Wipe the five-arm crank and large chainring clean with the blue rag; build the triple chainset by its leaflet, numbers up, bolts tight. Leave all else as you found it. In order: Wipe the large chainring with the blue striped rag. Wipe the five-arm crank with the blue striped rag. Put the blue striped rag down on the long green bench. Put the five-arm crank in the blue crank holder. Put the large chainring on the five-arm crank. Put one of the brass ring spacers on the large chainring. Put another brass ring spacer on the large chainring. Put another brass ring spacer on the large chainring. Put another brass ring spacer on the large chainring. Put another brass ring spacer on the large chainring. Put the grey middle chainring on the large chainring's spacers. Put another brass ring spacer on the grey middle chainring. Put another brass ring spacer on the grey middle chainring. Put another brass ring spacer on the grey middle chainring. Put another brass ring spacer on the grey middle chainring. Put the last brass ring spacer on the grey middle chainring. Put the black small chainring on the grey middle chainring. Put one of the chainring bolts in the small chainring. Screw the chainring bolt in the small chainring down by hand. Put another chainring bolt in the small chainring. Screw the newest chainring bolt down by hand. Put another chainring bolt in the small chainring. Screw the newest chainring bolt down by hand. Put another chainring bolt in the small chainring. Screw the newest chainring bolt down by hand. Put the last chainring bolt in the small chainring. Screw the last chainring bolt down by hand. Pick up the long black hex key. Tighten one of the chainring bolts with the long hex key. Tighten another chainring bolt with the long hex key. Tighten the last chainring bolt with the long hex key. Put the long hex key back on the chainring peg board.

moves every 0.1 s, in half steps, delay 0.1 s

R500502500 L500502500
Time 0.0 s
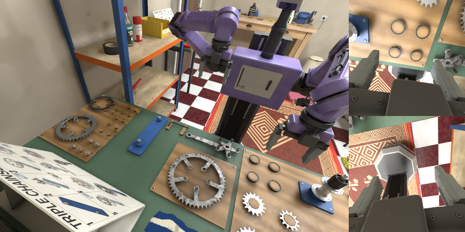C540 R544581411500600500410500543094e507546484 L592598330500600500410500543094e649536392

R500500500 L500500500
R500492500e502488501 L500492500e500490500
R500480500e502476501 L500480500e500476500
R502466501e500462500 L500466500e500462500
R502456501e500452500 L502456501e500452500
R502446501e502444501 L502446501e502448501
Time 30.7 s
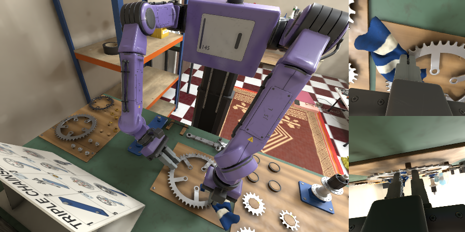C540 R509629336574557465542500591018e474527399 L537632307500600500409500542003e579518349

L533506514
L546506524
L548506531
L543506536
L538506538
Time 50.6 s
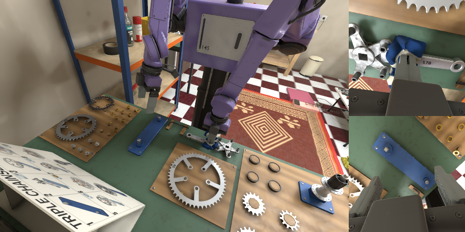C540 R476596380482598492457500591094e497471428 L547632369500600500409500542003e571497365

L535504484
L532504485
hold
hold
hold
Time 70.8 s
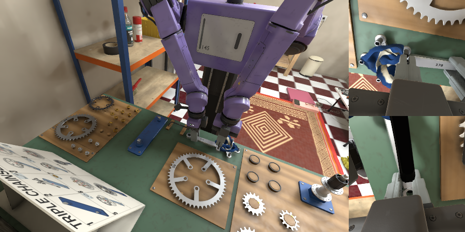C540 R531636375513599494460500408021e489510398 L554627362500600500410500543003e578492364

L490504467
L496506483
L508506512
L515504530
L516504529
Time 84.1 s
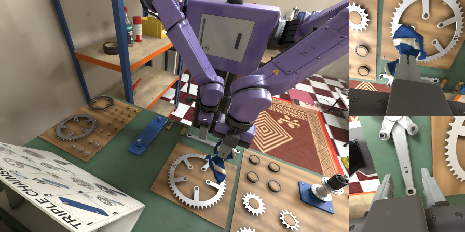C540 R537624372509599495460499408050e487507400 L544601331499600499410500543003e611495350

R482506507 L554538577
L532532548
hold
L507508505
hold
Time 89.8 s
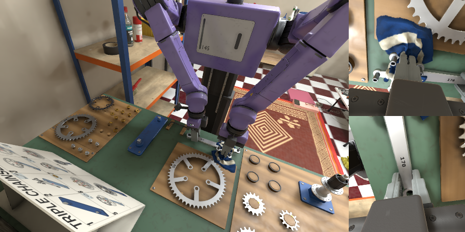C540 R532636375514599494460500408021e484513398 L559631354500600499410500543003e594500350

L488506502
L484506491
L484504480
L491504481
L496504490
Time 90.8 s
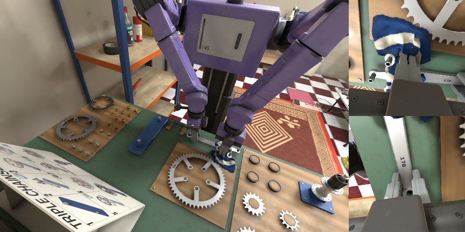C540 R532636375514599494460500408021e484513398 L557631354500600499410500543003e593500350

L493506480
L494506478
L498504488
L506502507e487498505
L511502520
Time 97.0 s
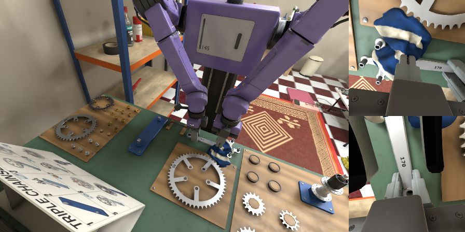C540 R532636375514599494459500409021e484513398 L554627361500600499410500543003e588495355

L491506470
L491506470
L496506483
L508506508
L515506526
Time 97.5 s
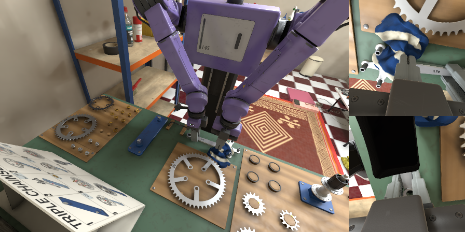C540 R532636375514599494459500409021e484513398 L552627358500600500410500543003e591497353

L515506526
hold
L499504487
L491506470
L491506470
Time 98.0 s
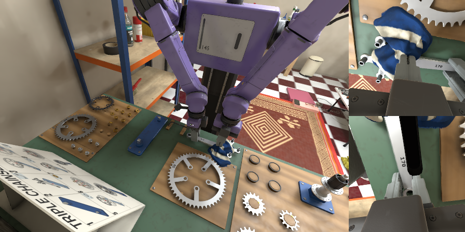C540 R532636375514599494459500409021e484513398 L554627361500600499410500543003e588495356

L496506483
L507506509
L515506526
L515506526
hold
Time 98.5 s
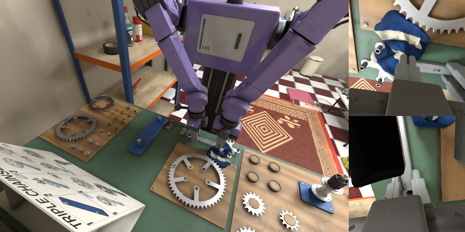C540 R532636375514599494459500409021e484513398 L553627359500600500410500543003e589496355

L502504496
L499506487
L497506486
hold
hold
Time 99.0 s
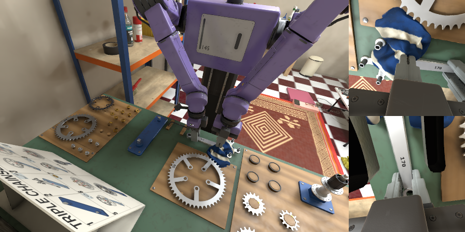C540 R532636375514599494459500409021e484513398 L553627360500600499410500543003e588495355

hold
L501476494
L500446489
L495404481e572452509
L491384470e587452511
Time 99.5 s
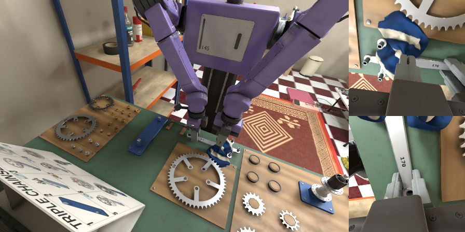C540 R532636375514599494460500408021e484513398 L553622359500600499410500543003e591493355

L474390439e577474502
R501502498500500500515 L459414408e543502490
L444448376e505532474
R500498496 L436472360e473550467
R500480496500500504500 L434490354e451560466
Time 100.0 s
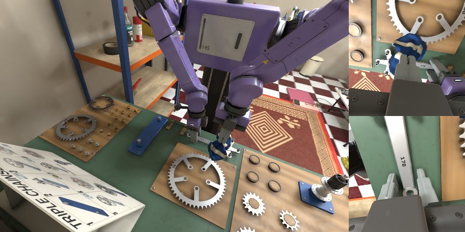C540 R532636376514599494460500409036e484513398 L545602342500600499410500543003e609490354

R504456495503500508500 L435494362500498500500e439564470
R522436490504500510500 L444496381
R543434481506500511534 L456496403
R572450470507500514500 L474498439
R591472460506500516500 L489500469499500502500
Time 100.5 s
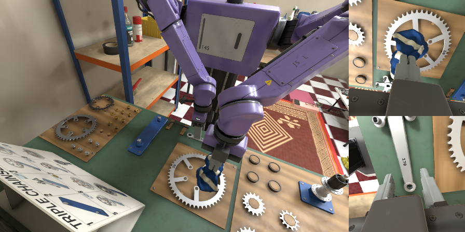C540 R535625373508600496459500409062e485507400 L532600316500600500409500542003e601503346

R593490459505500513500e560522482
R580498465504500510500e539530484
R551500478e510522491
R523502488501500503500
hold
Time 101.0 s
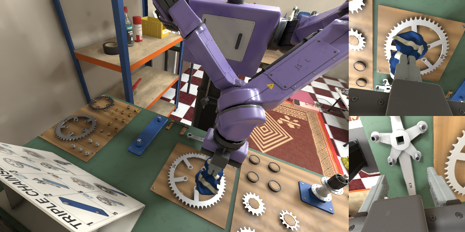C540 R551622367500600500460500409070e499512396 L532600314500600500409500542003e600505346

hold
hold
hold
hold
hold
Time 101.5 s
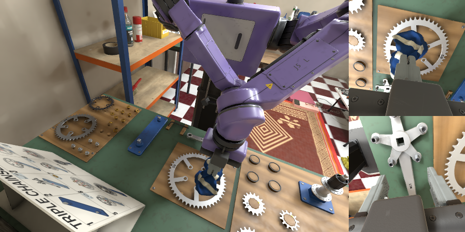C540 R551622367500600500460500409070e499513395 L531600314500600500409500542003e600505346

hold
hold
hold
hold
hold
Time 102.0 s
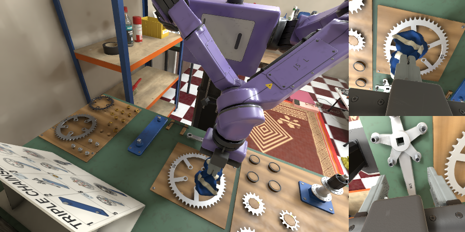C540 R551622367500600500460500409070e499513395 L531600314500600500409500542003e600505346

hold
hold
hold
hold
hold
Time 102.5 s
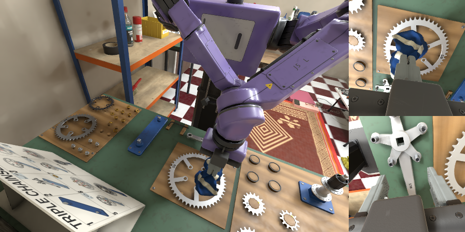C540 R551622367500600500460500409070e499513395 L531600314500600500409500542003e600505346

hold
hold
hold
hold
hold
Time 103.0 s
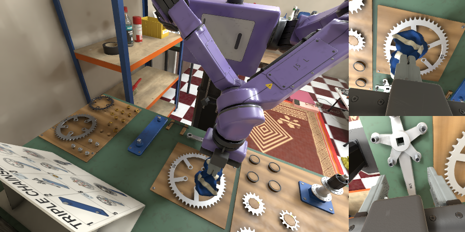C540 R551622367500600500460500409070e499513395 L531600314500600500409500542003e600505346

R479504508497500497480 L520504519
R453508519495500491500 L541506541503500499500
R426510531493500486500 L564508569505500498500
R416512538494498482500e392468534 L579508586506500496500e540458517
R419510537494498484500e397474537 L589508597508500497500
R433510530495500487500e409482535 L597510600508500497500
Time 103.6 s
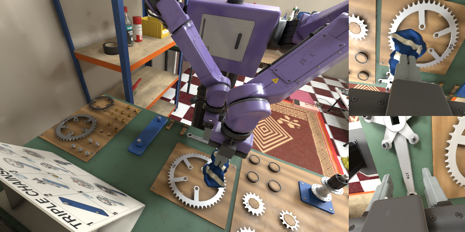C540 R541624371507600496460499408050e489508398 L540601324501600502409500542003e606499348

R460508518497500492500e436486527 L600510601509500495500
Re460492518 L602512602509500495500
R497502501 L597510600509500495500
L592510596508500497500
L578508581506500496500
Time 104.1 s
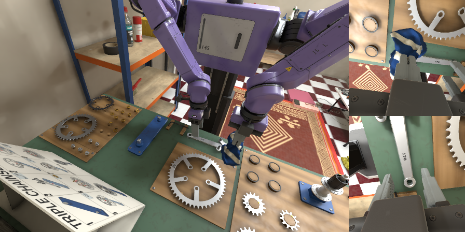C540 R532625375514599494460500408050e479507402 L560603346503600507409500543003e621491353

L565508567506500496500e513478521
L542506540
hold
hold
hold
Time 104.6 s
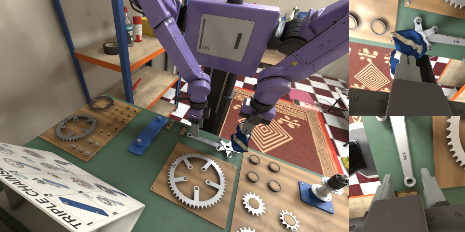C540 R532624376514599494460500408050e479507402 L572604359505599510410500543003e628488357

hold
hold
hold
hold
R503524497
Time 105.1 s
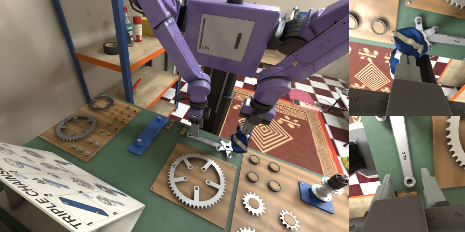C540 R532624376514599494460500408050e479507402 L572604359505599511410500543003e628488357

R503544497
R501556498
R501550498
R501540498
R501532498500498500500 L500506500
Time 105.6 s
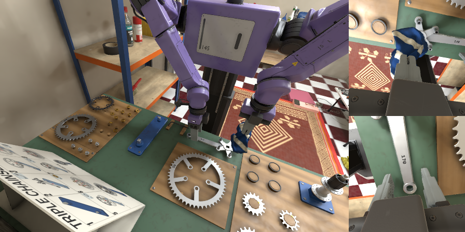C540 R532632375514599494460500408050e481511399 L572604359505599511410500543003e628488357

R501520498 L488526503
R501510498500500500460 L472550505499500502500
R502504496500500500460 L459570509497500501500
R500502496500500500464 L457576510e386532471
L467580512497500503500e390536477
